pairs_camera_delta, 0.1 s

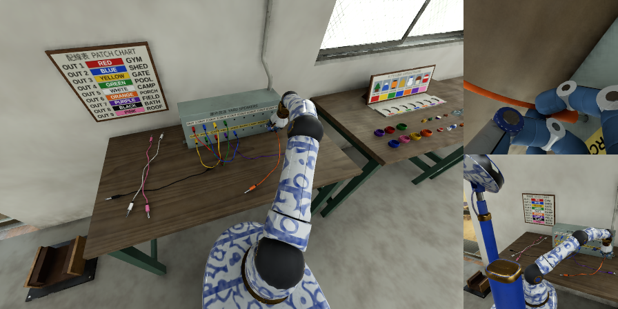R 240 -136 988, -7 43 90, -29 -87 39, 14, tips 0 28 102, 8 -1 129, -8 -1 129. Base. Camera 705, 0 -66 -75

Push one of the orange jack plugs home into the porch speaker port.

position x=-5 y=-10 z=+7 rotation rx=+5.1 ry=-1.0 rz=+1.2 grip=-14 thumb thumb_x=+0 thumb_y=+0 thumb_z=+0 index index_x=-10 index_y=+1 index_z=-6 middle middle_x=+12 middle_y=+1 middle_z=-7 | base forward=+0 left=+0 turn_left=+0.0
